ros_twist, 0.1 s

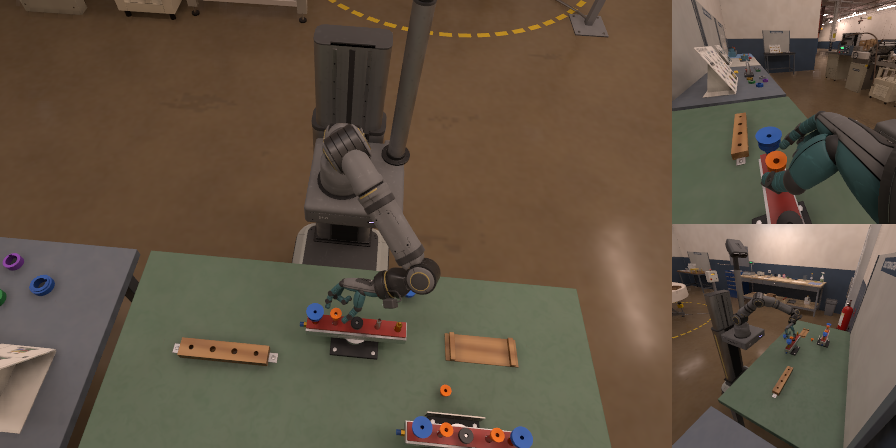R 522 33 162, 57 -44 -70, -59 -80 2, 22, tips 12 15 105, 13 65 105, 6 36 58. Base. Camera 900 58 1109, -54 -5 -84, -11 99 1

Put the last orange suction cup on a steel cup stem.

twist: {linear: {x: -0.053, y: 0.051, z: 0.069}, angular: {x: 0.00, y: 0.00, z: 0.04}}
gripper: {position: 0.022}
thumb: {thumb_x: 0.000, thumb_y: 0.000, thumb_z: 0.000}
index: {index_x: 0.000, index_y: 0.000, index_z: 0.000}
middle: {middle_x: -0.005, middle_y: -0.001, middle_z: 0.010}
cmd_vel: {linear: {x: 0.000, y: 0.000}, angular: {z: 0.00}}
